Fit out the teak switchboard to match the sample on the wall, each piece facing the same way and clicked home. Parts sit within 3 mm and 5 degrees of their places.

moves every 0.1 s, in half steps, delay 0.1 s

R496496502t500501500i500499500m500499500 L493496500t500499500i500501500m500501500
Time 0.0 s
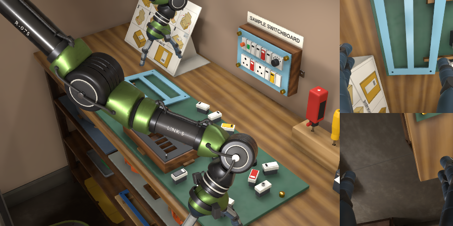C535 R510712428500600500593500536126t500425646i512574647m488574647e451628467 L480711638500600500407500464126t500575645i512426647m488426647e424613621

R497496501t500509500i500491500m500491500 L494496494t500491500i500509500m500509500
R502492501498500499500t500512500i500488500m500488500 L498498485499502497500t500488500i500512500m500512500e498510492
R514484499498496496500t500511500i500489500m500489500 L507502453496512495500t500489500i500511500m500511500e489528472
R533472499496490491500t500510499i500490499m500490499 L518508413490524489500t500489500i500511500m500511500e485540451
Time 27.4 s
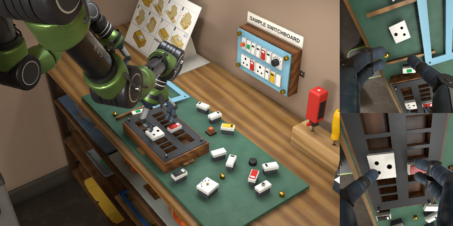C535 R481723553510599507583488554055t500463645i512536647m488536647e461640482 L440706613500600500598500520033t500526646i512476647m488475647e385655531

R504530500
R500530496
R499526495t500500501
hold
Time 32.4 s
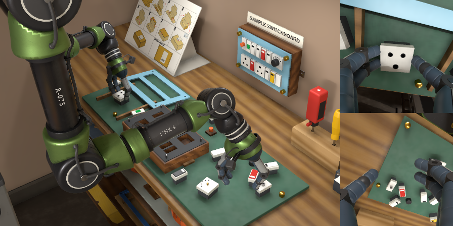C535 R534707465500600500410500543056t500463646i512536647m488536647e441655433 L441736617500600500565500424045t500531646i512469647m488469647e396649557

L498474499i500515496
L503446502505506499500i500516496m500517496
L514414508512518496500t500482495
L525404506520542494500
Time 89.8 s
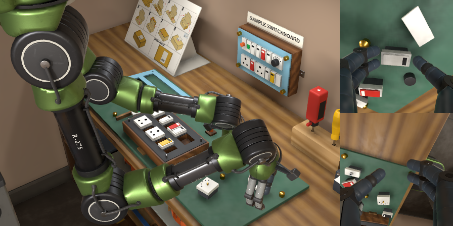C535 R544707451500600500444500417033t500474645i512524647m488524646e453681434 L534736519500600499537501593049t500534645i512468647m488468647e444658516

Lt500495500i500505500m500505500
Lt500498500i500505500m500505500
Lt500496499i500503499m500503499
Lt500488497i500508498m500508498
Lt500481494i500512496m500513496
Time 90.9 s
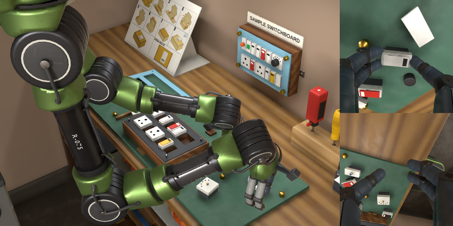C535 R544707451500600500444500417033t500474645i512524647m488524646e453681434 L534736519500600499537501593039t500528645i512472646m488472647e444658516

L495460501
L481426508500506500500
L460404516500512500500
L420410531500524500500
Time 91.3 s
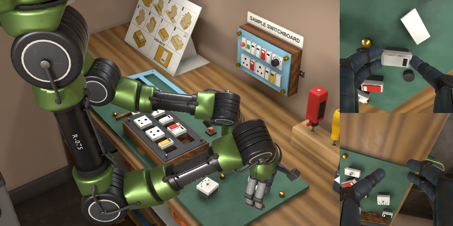C535 R544707451500600500444500417033t500474645i512524647m488524646e453681434 L533729520500600500539500592039t500528645i512472646m488472647e439662517

L385432547500536500500
L358462557500544500500
L348482563500548500500
L344494565500550500500
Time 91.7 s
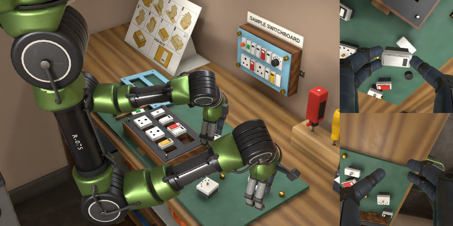C535 R544707451500600500444500417033t500474645i512524647m488524646e453681434 L518719526500600499553500585039t500528645i512472646m488472647e423673521

L345498563502550501500
R498498499 L352502560502548501500
L365506554502544501500
L399512540500532500500
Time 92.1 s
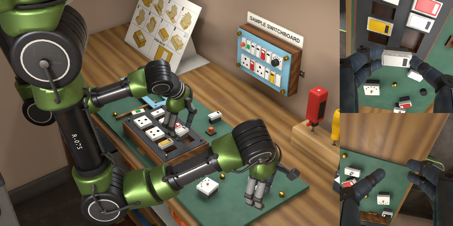C535 R544707451500600500444500417033t500474645i512524647m488524646e453681434 L494718536500600500575500567039t500528645i512472646m488472647e396681526

L436518525500520500500
L469516512
hold
hold
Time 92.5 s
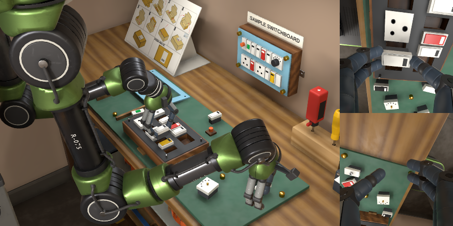C535 R544707451500600500444500417033t500474645i512524647m488524646e453681434 L480721542501600500584500555039t500528645i512472646m488472647e381682526

hold
hold
hold
L498502499499500502500
L498504499500500504500
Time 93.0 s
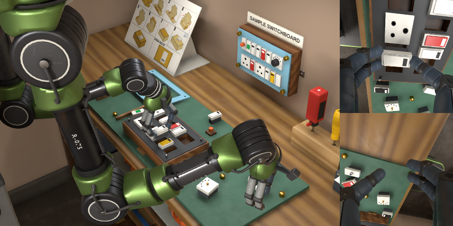C535 R544707451500600500444500417033t500474645i512524647m488524646e453681434 L480721542500600500584500555039t500528645i512472646m488472647e381682526

L498512499
L498516499500500504500
L498520499
L498522499
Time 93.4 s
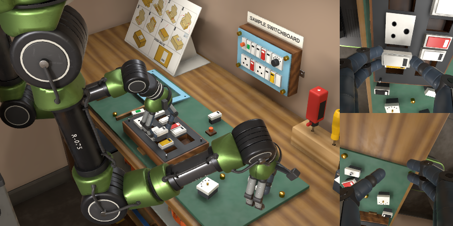C535 R544707451500600500444500417033t500474645i512524647m488524646e453681434 L480723541498600499584502555039t500528645i512472646m488472647e382682526

L498518499
L497512501
L497506501
hold
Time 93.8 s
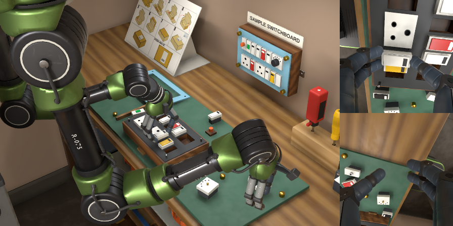C535 R544707451500600500444500417033t500474645i512524647m488524646e453681434 L480726541497600499584503555039t500528645i512472646m488472647e382682526

hold
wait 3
L498504499t500474491i500522493m500522493
L498510499t500471489i500524492m500525492
L498516499i500525492
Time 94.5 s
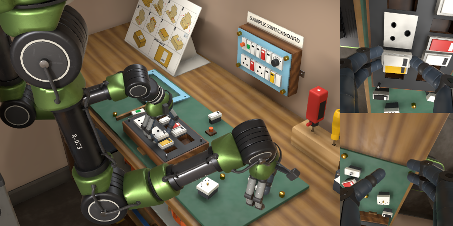C535 R544707451500600500444500417033t500474645i512524647m488524646e453681434 L480727541497600499584503555039t500528645i512472646m488472646e381682526

L497518501t500477492i500519494m500519494
L497516501t500492499i500507499m500507499
L497510501t500501500i500499500m500499500
L497506501t500502500i500498500m500498500
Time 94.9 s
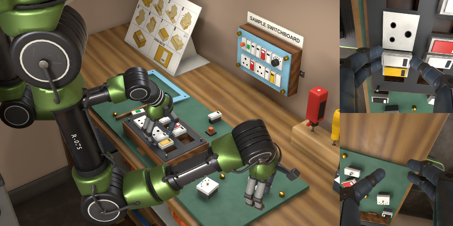C535 R544707451500600500444500417033t500474645i512524647m488524646e453681434 L480729541497600499584503555040t500529645i512472646m488472647e381682526

L497502501t500503500i500497500m500497500
L497486501t500504500i500496500m500496500
L494466499t500507500i500494500m500494500
L481462489499500497500
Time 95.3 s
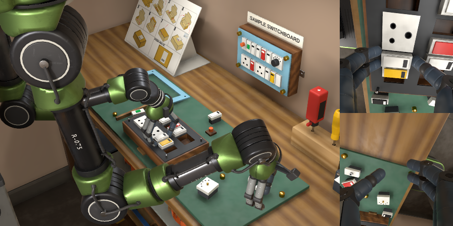C535 R544707451500600500444500417033t500474645i512524647m488524646e453681434 L480729541497600499584503555046t500532645i512469646m488469647e381682526

L466468479500500496500t500503500
L454482472
L452492471502500497500t500500501
L464508478
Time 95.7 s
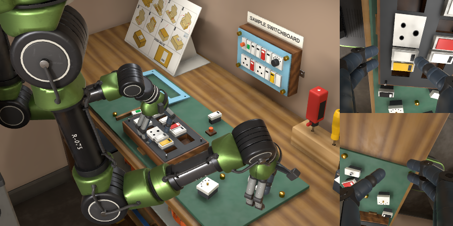C535 R544707451500600500444500417033t500474645i512524647m488524646e453681434 L475724538499600499584501555055t500537645i512464646m488464647e374682526

L481522489
L493530496
L497532498
L494530499t500499500
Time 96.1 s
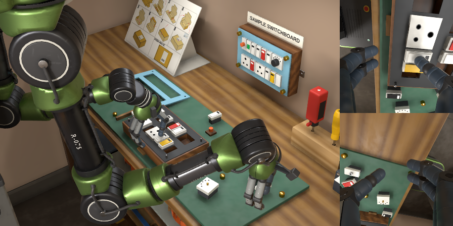C535 R544707451500600500444500417033t500474645i512524647m488524646e453681434 L473725536501600501584499555056t500537645i512464646m488464647e371681526

hold
hold
hold
R490500513500490500500t500496500i500505500m500505500 L496500500
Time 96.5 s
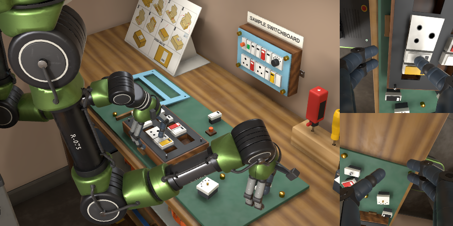C535 R544707451500600500444500417033t500474645i512524647m488524646e453681434 L472727536502600502584497555055t500537645i512464646m488464647e371681526

R481500528500474500500t500490500i500510500m500510500 L493482503497498505500
R458498559500446500500t500491500 L487456522497494505500t500500501
R438498584500418500500 L477430549498486503500
R420498606500398500500 L461406588499476502500
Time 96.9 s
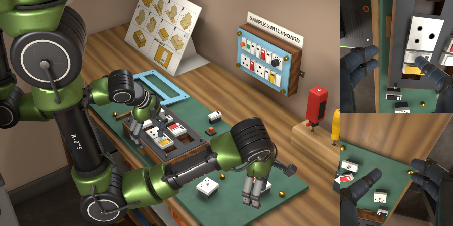C535 R540707457500600500459500409049t500466645i512533647m488533646e452682434 L471723538501600501583499556056t500537646i512464646m488464647e371681526

R412506615502388501500 L447398620499466502500
R410534619502386501500 L439418641500460500500
R412568620502384501500 L434448649500458500500
R415598614502388501500 L434476652502456501500
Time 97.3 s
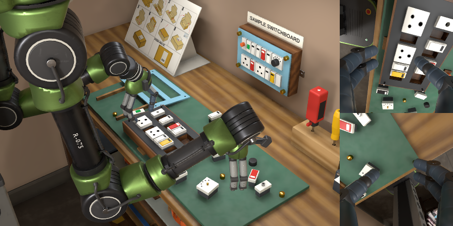C535 R527710475501600499520499402052t500465645i512534647m488534646e451682436 L463708557501600500571500571056t500537646i512464646m488464647e372681523

R422608607502398501500 L434490652502456501500
R439590578502424501500 L434496652502456501500
R462560547502452501500 L434500652502458501500
R480530521 L433500651502458501500
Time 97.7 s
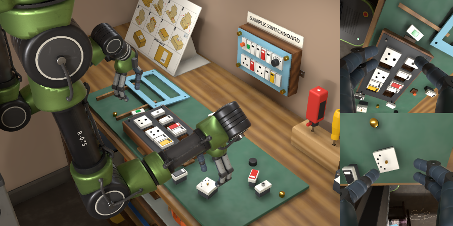C535 R515726492501600499568499426052t500465645i512534647m488534646e451681438 L453706582501600499551501586056t500537646i512464646m488464647e378682523

R491512507502492501500 L435500647503458502500
L441498633503462502500
R498500499 L451498613502468501500
L466500575502478501500
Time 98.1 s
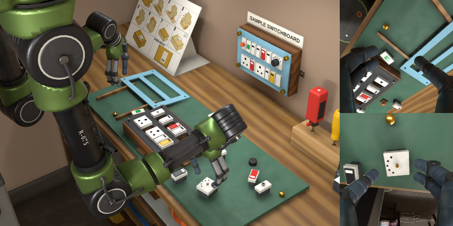C535 R514728493500600500572500431052t500465645i512534647m488534646e451681439 L443706605500600499531501595056t500537646i512464646m488464647e385682529

L481500540
hold
hold
hold
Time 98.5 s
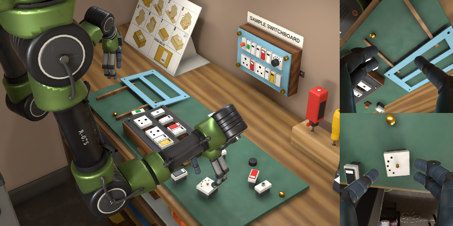C535 R514728493500600500572500431052t500465645i512534647m488534646e451681439 L440707613500600499524501597056t500537646i512464646m488464647e387682532

hold
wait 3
R499500497 L499500497
hold
hold
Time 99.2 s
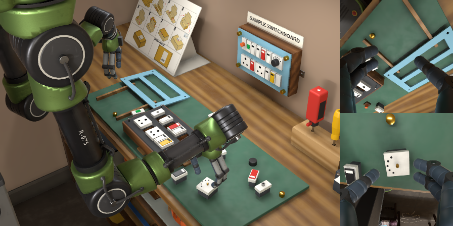C535 R514728493500600500572500431052t500465645i512534647m488534646e451681439 L440707613500600500524500597056t500537646i512464646m488464647e386682532

R499506497 L499498497
R499516497
R499532497
R499542497500498500500
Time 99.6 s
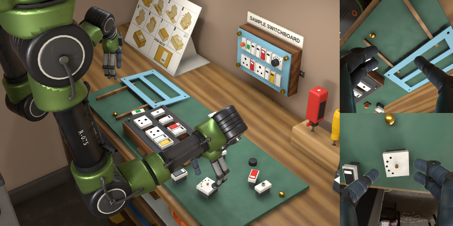C535 R514730493500600500572500431052t500465645i512534647m488534646e451681439 L440707612500600500524500597056t500537646i512464646m488464647e386682531

R499538497
R499524497t500504500i500496500m500496500
R499512497500500500500t500505500i500495500m500495500
Rt500505500i500495500
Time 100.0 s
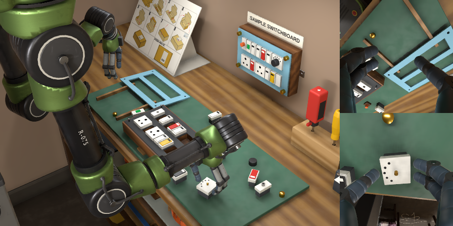C535 R514735493500600500573500431051t500465645i512534647m488534646e451681438 L440707612500600500524500597056t500537646i512464646m488464647e386682531

R498502499t500505500i500495500m500495500
Rt500500501i500495500m500496500
Rt500501500i500499500m500500501
Rt500507498i500495499m500496499
Rt500515495i500490497m500491497
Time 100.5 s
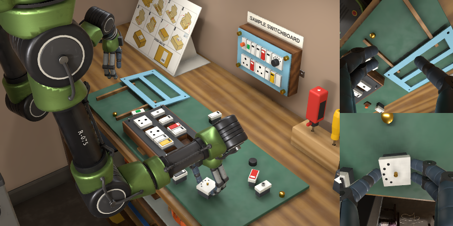C535 R514736493500600500573500431043t500469646i512529647m488529647e451681438 L440707612500600500524500597056t500537646i512464646m488464647e386682531

Rt500520494i500486496m500486496
R498490499i500486496
R498474499i500485496m500485497
R508448507503494495500
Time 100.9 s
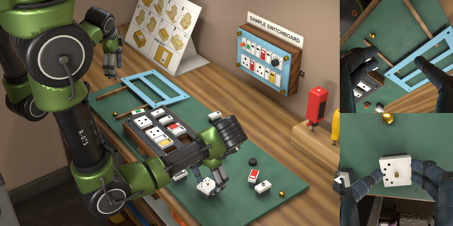C535 R514735493500600500573500431039t500472645i512528646m488528646e451681438 L440707612500600500524500597056t500537646i512464646m488464647e386682531

R523420521508482486500
R544416547512458472500
R566436577518430455500
R573464600517408445500 L500500500
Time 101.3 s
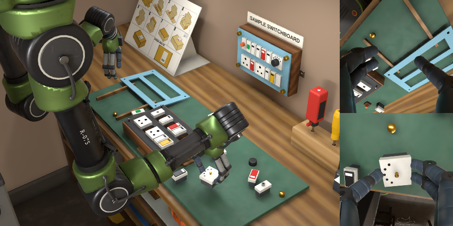C535 R519724497509599505581496442039t500472645i512528646m488528647e455681441 L440707612500600500524500597056t500537646i512464646m488464647e386682531

R568486611515394441500
R552494611506390443500
R535498608497390447500
R516498601489392452500
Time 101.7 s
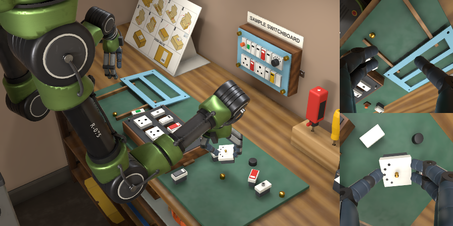C535 R530721514530593522595472487039t500472645i512528646m488528647e461679448 L440707613500600500524500597056t500537646i512464646m488464647e387682532

R501498592485394456500
R485498580480396460500
R474498571476396462500
R464496560470396465500
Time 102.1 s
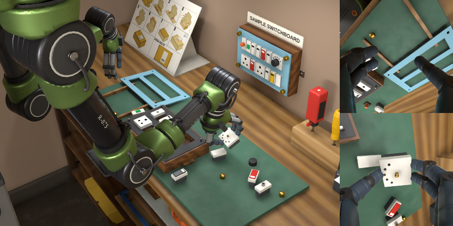C535 R532721530536586537575450544039t500472645i512528646m488528647e465676456 L440707613500600500524500597056t500537646i512464646m488464647e387682532

R455496548466396468500
R447496534461396472500
R440498518458396477500
R439498508456394480500
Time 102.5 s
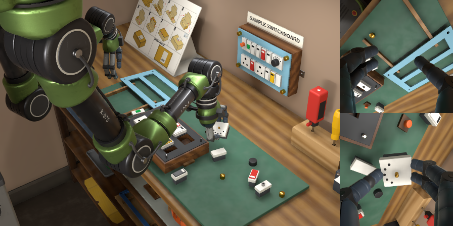C535 R525721539529587540526453584039t500472645i512528646m488528647e463675462 L440707613500600500524500597056t500537646i512464646m488464647e386682532

R441498502455394482500
R445498495455392485500
R444498485455390489500
R445498479456388492500
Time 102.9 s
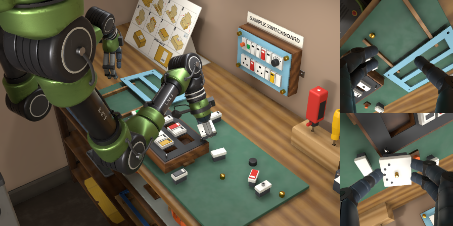C535 R515721540516594531467476591039t500472645i512528647m488528647e459675464 L440707613500600500524500597056t500537646i512464646m488464647e386682532

R446500477456386495500
R455500482462384498500
R461498491468384499500
R469498498474384501500 L499498497
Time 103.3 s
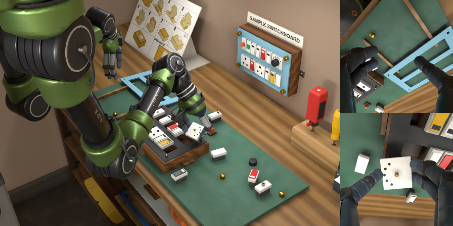C535 R506721537505599514417497555039t500472645i512528647m488528647e454677461 L440707613500600500524500597056t500537646i512464646m488464647e386682532

R472498509481384500500
R478498517487386499500
R482498526494388499500
R486498527498404499500
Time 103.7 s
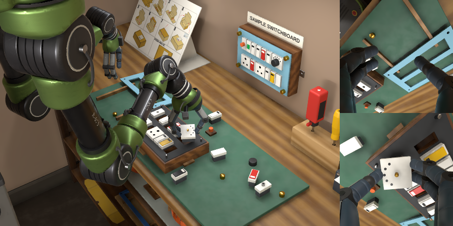C535 R501721539499600500401499484039t500472645i512528647m488528647e451679456 L440707613500600500524500597056t500537646i512464646m488464647e386682532

R492498521501428498500
R496498511501456498500
Rt500517495m500485495
R497498501502492501500
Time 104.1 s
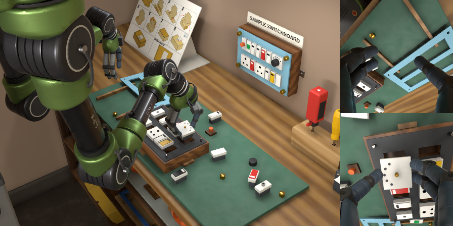C535 R500721542500600500414500449039t500472645i512528647m488528647e451679455 L440707613500600500524500597056t500537646i512464646m488464647e386682532

hold
hold
hold
R501498498495496509500
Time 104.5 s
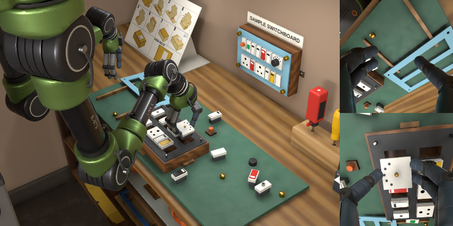C535 R500721542500600500416500445039t500472645i512528646m488528646e451679454 L440707613500600500524500597056t500537646i512464646m488464647e386682532

R503502499488492516500
R505508499481490524500
R505516499480490525500
R505520499486492520500
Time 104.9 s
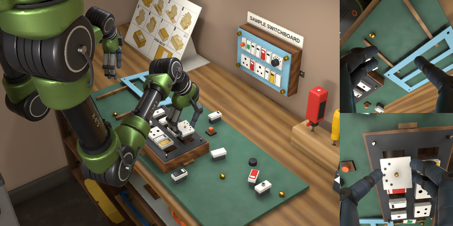C535 R500722542491599493419489443039t500472645i512528646m488528646e455677460 L440707613500600500524500597056t500537646i512464646m488464647e386682532

R503522499
R499520497
R497518498
hold
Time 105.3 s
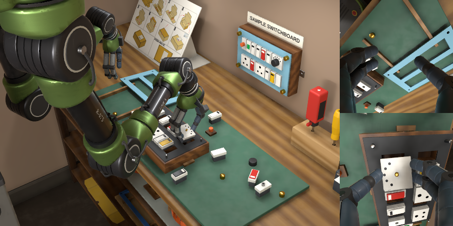C535 R501725542485598488422481441039t500472644i512529647m488528646e456676462 L440707613500600500524500597056t500537646i512464646m488464647e386682531

hold
Rt500515496i500484495
hold
hold
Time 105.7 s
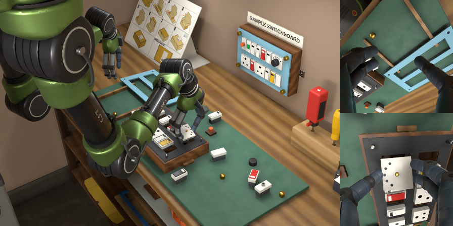C535 R501725542485598488422481441039t500473644i512529646m488529645e457676462 L440707612500600500524500597056t500537646i512464646m488464647e387682532

hold
R496500500
R496490500
R496480500
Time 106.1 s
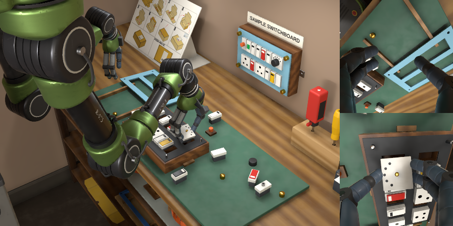C535 R501725542485598488422481441039t500472644i512529646m488529645e457676462 L440707612500600500524500597056t500537646i512464646m488464647e387682532

R497474498
R497478498
hold
hold
